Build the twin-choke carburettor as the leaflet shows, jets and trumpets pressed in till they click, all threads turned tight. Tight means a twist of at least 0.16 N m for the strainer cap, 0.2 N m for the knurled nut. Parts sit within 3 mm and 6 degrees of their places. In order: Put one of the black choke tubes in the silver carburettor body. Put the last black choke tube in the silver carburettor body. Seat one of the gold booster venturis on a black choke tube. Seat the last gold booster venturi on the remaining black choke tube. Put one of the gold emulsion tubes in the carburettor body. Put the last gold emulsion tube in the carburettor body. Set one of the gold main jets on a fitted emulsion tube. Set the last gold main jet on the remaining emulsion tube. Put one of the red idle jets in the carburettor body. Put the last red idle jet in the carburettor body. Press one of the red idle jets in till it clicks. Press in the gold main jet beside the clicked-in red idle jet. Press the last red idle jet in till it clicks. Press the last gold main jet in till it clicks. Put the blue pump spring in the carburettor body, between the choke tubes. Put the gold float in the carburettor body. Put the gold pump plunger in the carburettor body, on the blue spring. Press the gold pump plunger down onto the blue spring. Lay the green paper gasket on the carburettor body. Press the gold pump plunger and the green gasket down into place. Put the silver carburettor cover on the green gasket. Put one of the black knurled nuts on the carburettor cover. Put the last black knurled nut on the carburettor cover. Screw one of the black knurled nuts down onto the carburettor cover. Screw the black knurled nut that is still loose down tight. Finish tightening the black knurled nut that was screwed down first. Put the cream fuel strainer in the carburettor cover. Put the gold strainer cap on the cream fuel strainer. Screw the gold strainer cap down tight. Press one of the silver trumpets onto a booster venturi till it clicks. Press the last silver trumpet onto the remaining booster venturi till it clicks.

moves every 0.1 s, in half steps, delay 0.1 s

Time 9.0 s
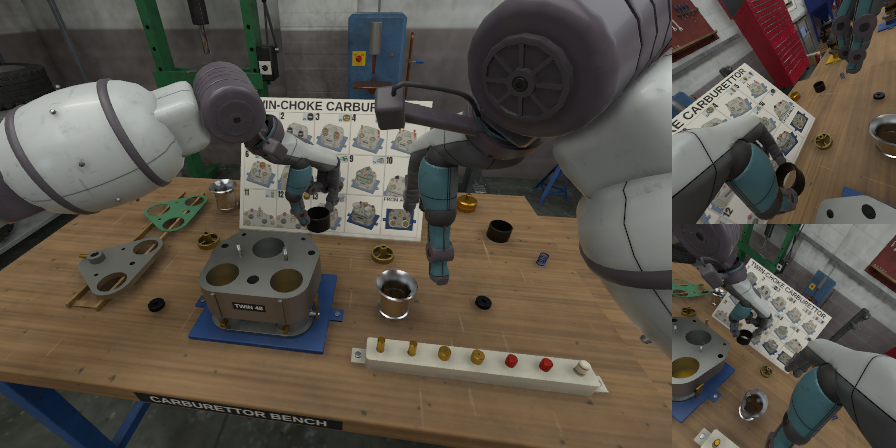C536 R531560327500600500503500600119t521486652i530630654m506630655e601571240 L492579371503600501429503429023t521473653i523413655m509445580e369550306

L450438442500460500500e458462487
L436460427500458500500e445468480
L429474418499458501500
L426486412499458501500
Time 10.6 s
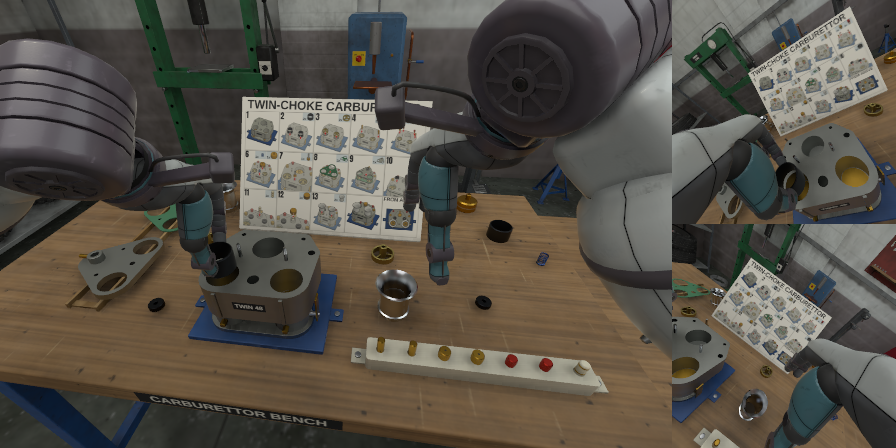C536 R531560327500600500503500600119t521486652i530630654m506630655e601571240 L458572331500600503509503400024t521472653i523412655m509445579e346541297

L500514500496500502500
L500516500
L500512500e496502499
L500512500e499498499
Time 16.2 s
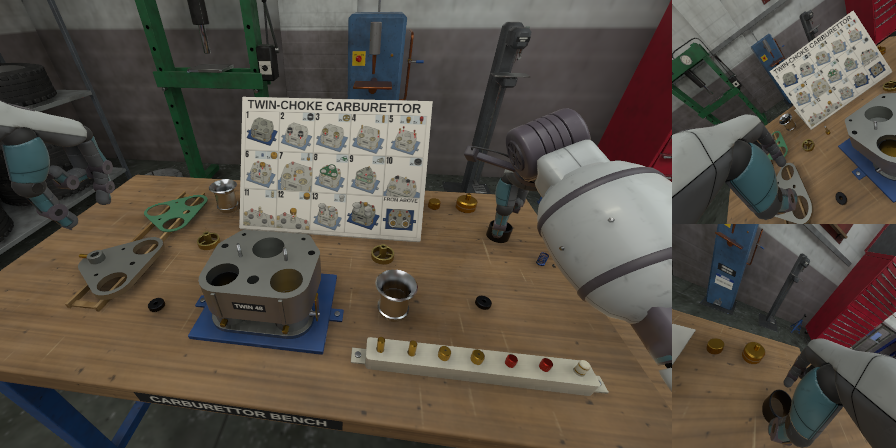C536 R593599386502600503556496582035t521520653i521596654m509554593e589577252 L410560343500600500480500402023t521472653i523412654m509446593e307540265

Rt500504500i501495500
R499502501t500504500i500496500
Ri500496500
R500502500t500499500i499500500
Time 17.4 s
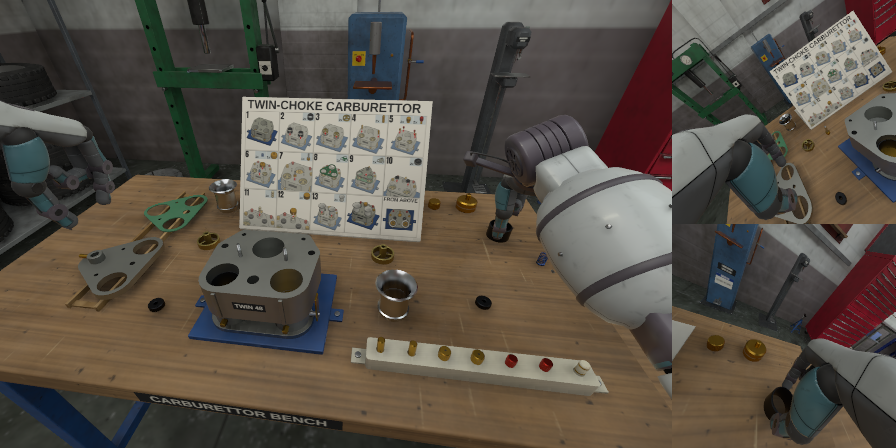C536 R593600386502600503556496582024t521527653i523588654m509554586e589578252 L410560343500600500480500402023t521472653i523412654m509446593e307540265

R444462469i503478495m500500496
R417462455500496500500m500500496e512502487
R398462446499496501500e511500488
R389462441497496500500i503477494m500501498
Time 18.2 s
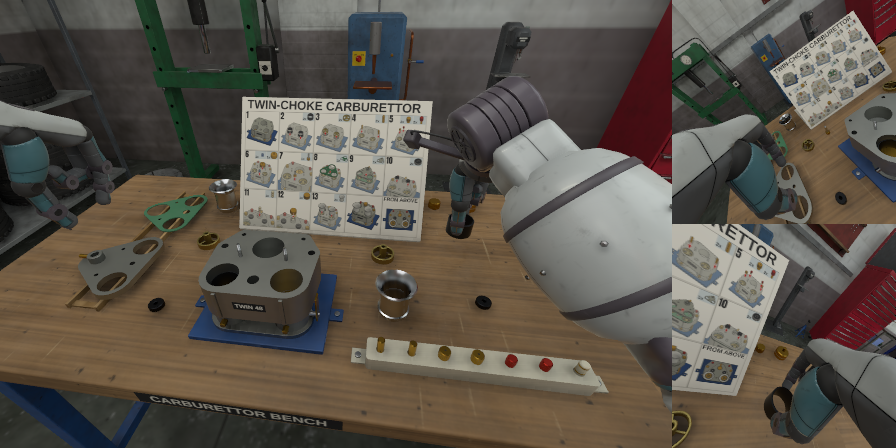C536 R559583368502600504553495585024t521527653i522588654m509555579e591579250 L410560343500600500480500402023t521472653i523412654m509446593e307540265

R386460441497496500500
R385460440497496500500e472494531
R385460440499496501500e486460531
R386460441497496500500e502420528
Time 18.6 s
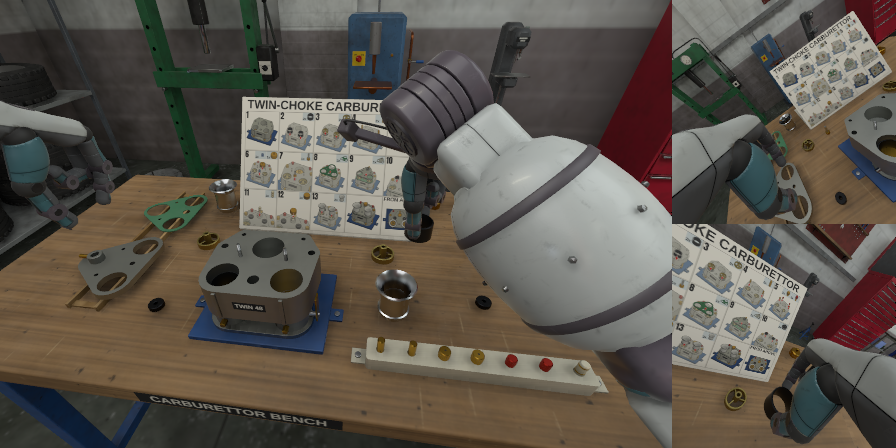C536 R535575356502600504550496586024t521527653i522588654m509555579e587578255 L410560343500600500480500402023t521472653i523412654m509446593e307540265

R388460440497496500500e506392527
R388460440497496503500e496384529
R386464438497496503500e487380529
R385474440497496503500e480378528
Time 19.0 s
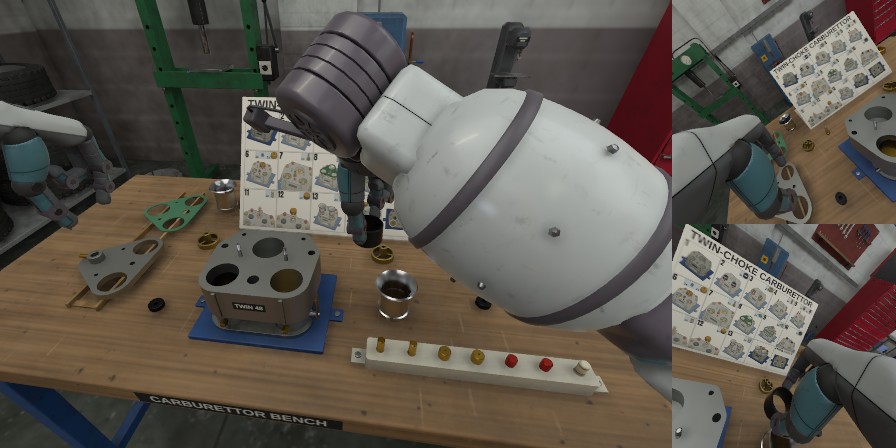C536 R511567344502600504548495588024t521527653i522588654m509555579e587558260 L410560343500600500480500402023t521472653i523412654m509446593e307540265

R389484441499496501500e472376526
R408500450499496501500e469396520
R431518463497496503500e477424511
R459536480e485452505
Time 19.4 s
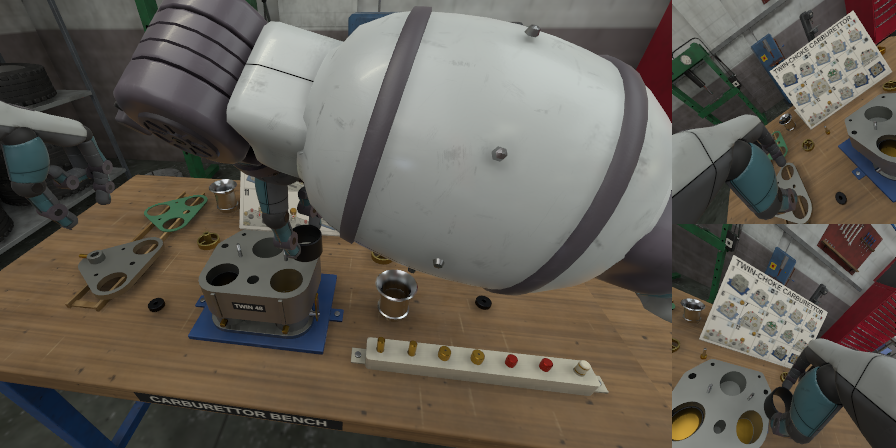C536 R488564332502600504545495589024t521527653i522588654m509555579e581534266 L410560343500600500480500402023t521472653i523412654m509446593e307540265

R483544492499498501500e496472499
R494532497e499490499
Re503494497
hold
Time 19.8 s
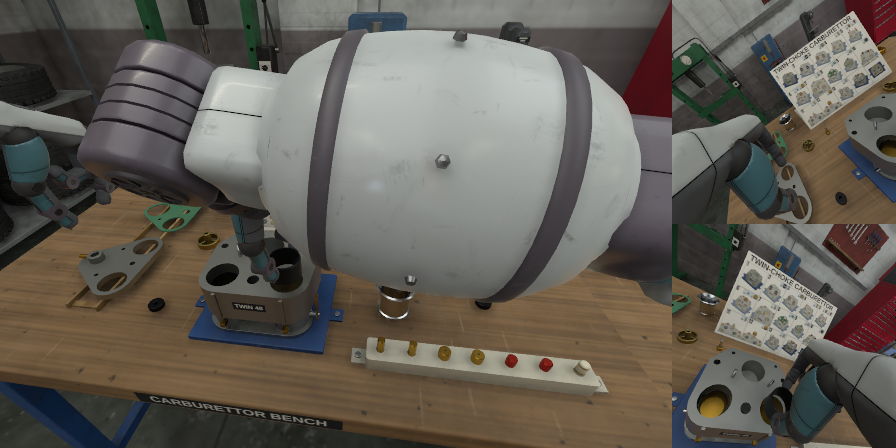C536 R483572329501600503544497590024t521527653i522588654m509555579e579527266 L410560343500600500480500402023t521472653i523412654m509446593e307540265

hold
R500504500
R501508501499500499500t504523495m500501499
R500510500
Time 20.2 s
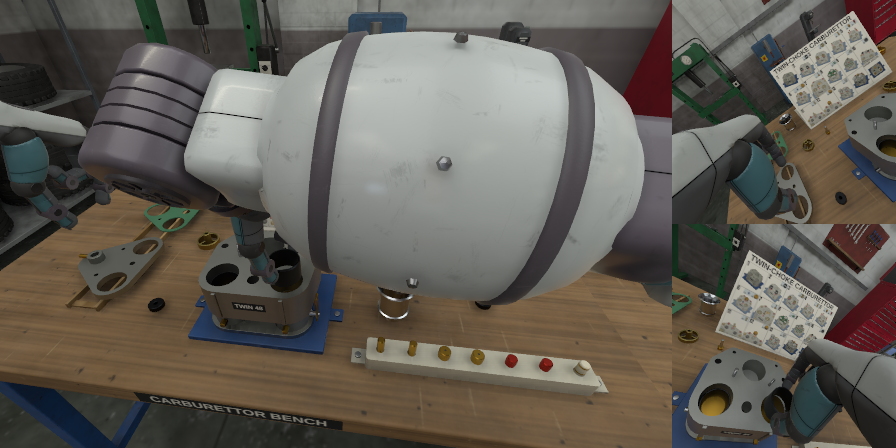C536 R483572329501600503544497590024t521527653i522588654m509555579e579527266 L410560343500600500480500402023t521472653i523412654m509446593e307540265

R500512500
R500510500
R500510500
hold
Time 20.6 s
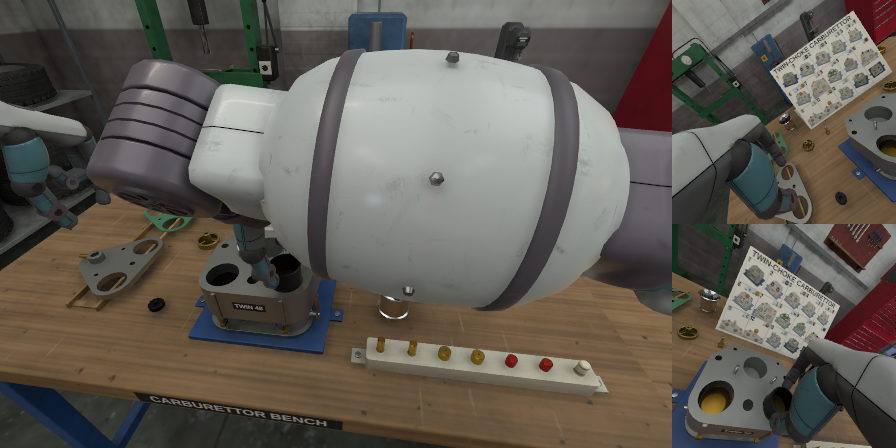C536 R483574329501600502544497590024t522527653i522588654m509556578e579529266 L410560343500600500480500402023t521472653i523412654m509446593e307540265

hold
hold
R500508500503500500500t501512498i501488498
R500514500t500501500i500499500
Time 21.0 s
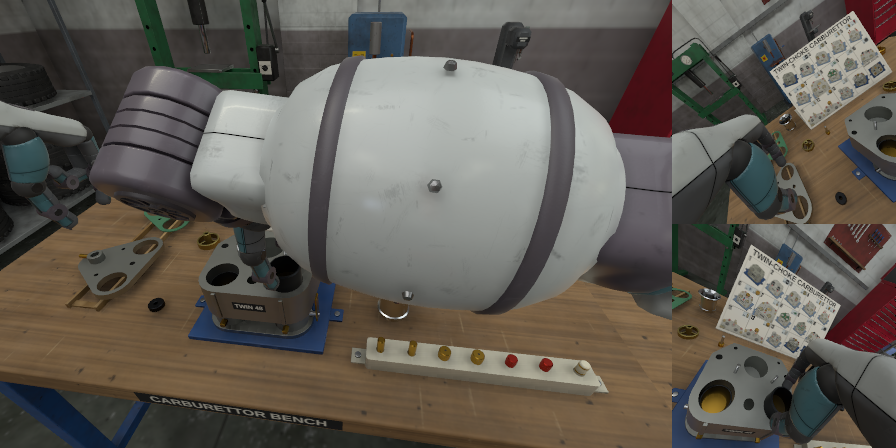C536 R483575329501600503544497590024t522527653i522588654m509556578e579529266 L410560343500600500480500402023t521472653i523412654m509446593e307540265

R500512500t500499500i500501500
hold
Rt500499500i500501500
hold
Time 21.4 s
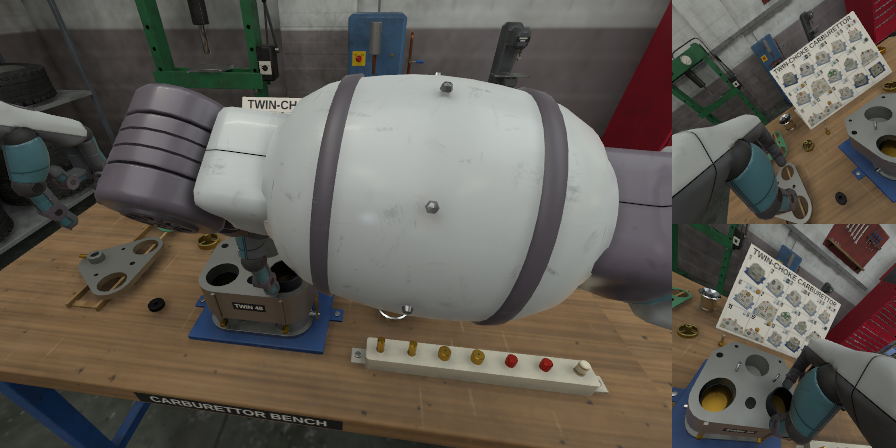C536 R483577329502600504544496590028t522525653i522590655m509556578e580530266 L410560343500600500480500402023t521472653i523412654m509446593e307540265

Rt500495500i499504500m500500501
Rt500494500i499506500m500499506
Rt500495500i500505500m500499507
R500500500501500499500t500498500m500500507
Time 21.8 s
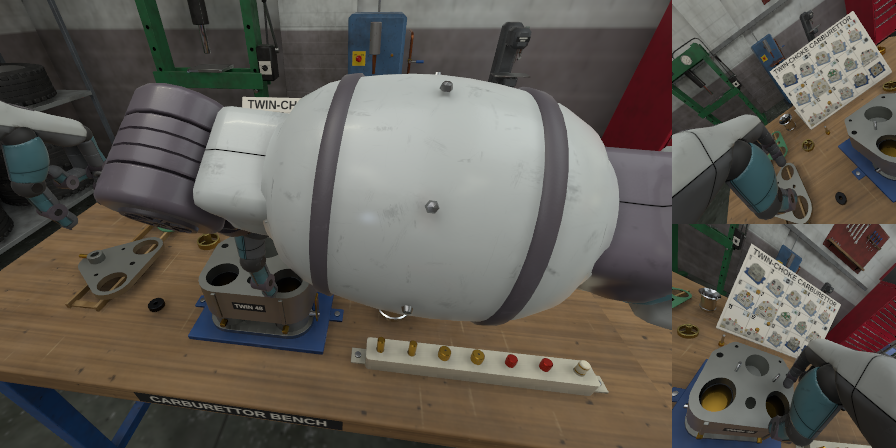C536 R483577329501600504544496590034t522520653i521595655m509555582e579530266 L410560343500600500480500402023t521472653i523412654m509446593e307540265

R500496500t500504500i500497500m500499510
R500478500t500508500i500493500
R501458501500498500500t500511500i501490500e501476496
R507454507t500512500i501490500e504472493
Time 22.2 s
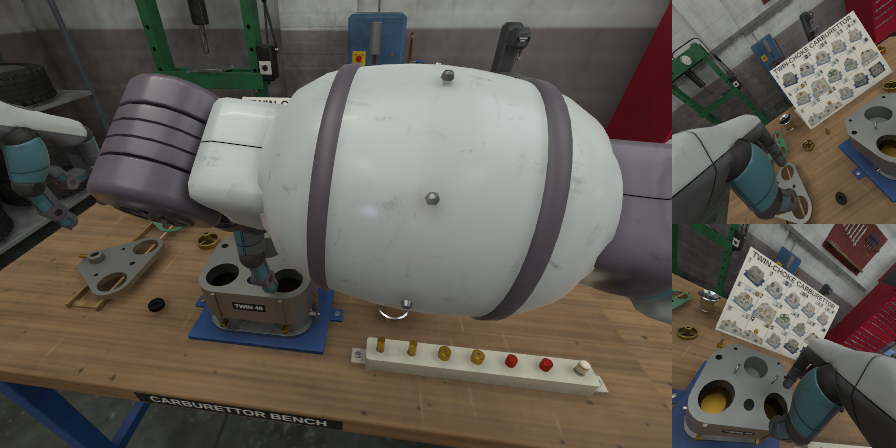C536 R483574329502600504544495590027t522525653i522592655m509554592e579529267 L410560343500600500480500402023t521472653i523412654m509446593e307540265

R519460517500496500500t500500499i500499500e512478487
R542476540500496500500t500505499i501493499m500501499e524492479
R564490560501496501500t500499500i500498500m500501500e537508471
R579506571501494501500t500503500i501496500e539516468
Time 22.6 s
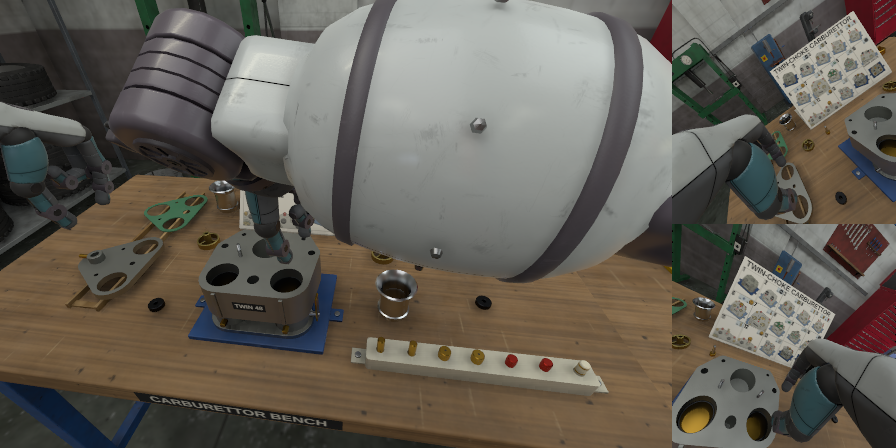C536 R489567335502600504541495591017t522531653i523584654m509554592e582525264 L410560343500600500480500402023t521472653i523412654m509446593e307540265

R584516575501494499500t500503501i500498501m500500501e538520470
R582530573503494500500t500504500e537530471
R578546572503492500500t500505499i500494499m500500499e530532476
R576564568t501514497i502485496m500500496
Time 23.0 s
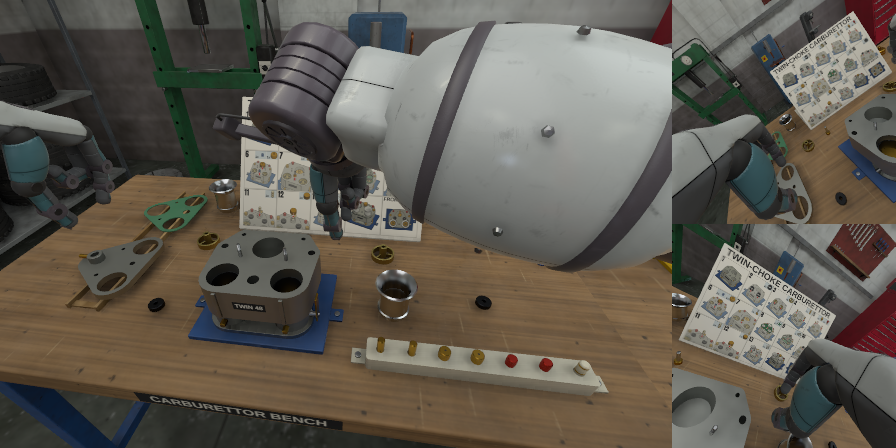C536 R506571350502600505537495593013t522535653i523581655m509554593e589529258 L410560343500600500480500402023t521472653i523412654m509446593e307540265

R572566567503494500500t499500500i500500499m499500500
R564576557503494500500t499497501i499505501m500500501
R555574552503494500500e512534489
R540564536503494500500m500500501
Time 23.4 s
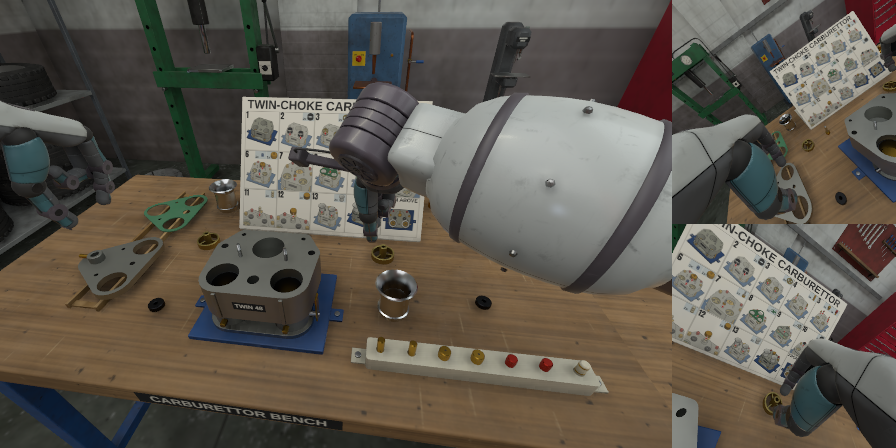C536 R520585363502600505533494594009t521537653i523579654m508555592e593537254 L410560343500600500480500402023t521472653i523412654m509446593e307540265

R524546521
R510524509
R503508503
hold
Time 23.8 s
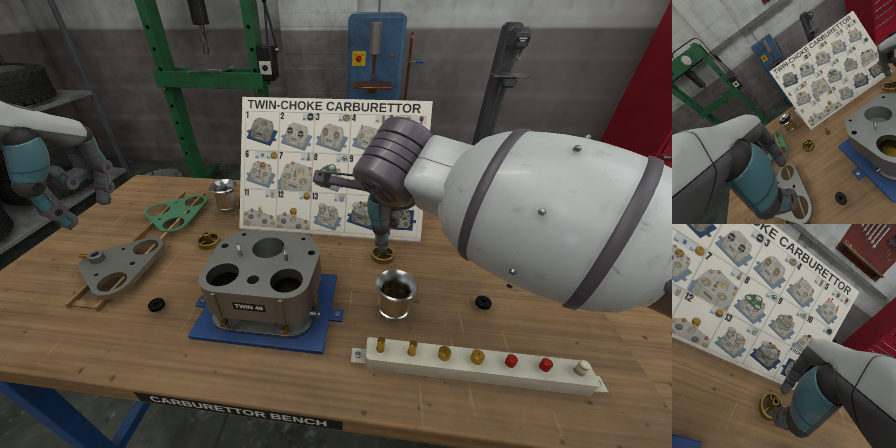C536 R525593368502600506531494595011t521536653i523580655m508555593e595542253 L410560343500600500480500402023t521472653i523412654m509446593e307540265

hold
R502512510
R502524518500498503500
R502534515
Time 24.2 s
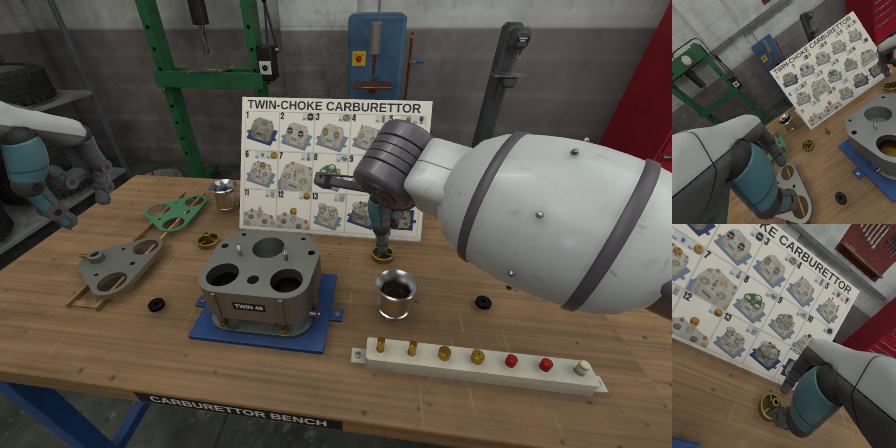C536 R525595369502600506531493595011t521536653i523580655m508555593e594542253 L410560343500600500480500402023t521472653i523412654m509446593e307540265

R502534507t500502500i500498500
R500524500t500506500i500495500
R499510499
Rt500505500i500495500
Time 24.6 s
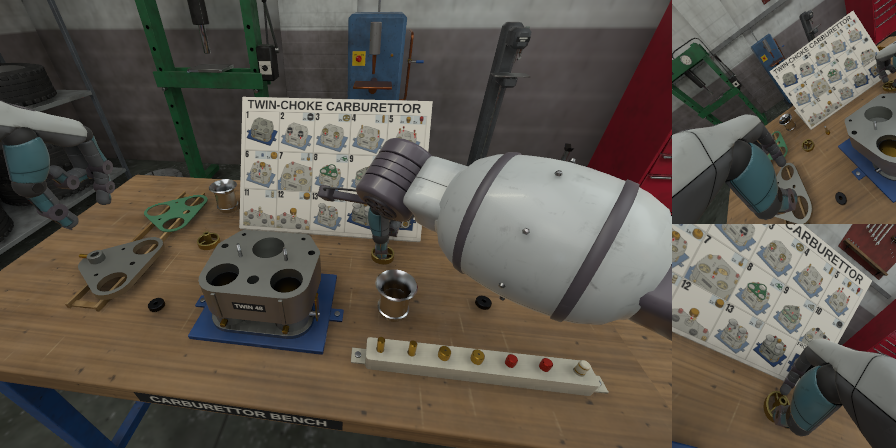C536 R526601370501600506530494595006t521539653i523578655m508554593e594546254 L410560343500600500480500402023t521472653i523412654m509446593e307540265

R500502500t500504500i501495500
Rt500504500i501495500
Rt500502499i500497499
Rt501506498i501494498m500500498
R500504500t501510496i501490496m500499496
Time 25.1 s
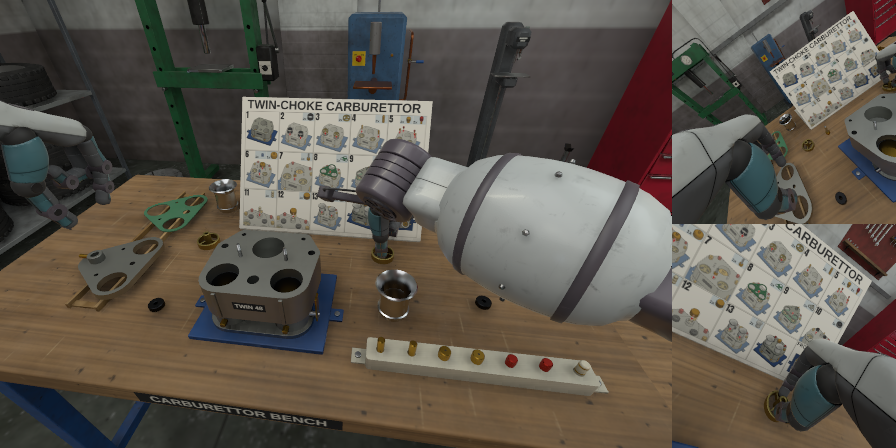C536 R526601370501600506530494595001t521542654i524574656m508554593e594546254 L410560343500600500480500402023t521472653i523412654m509446593e307540265

Rt502511496i502489496
Rt501511497m500500496
R500498500i502489497m500500496
R500482500500502500500m500500496e499484501
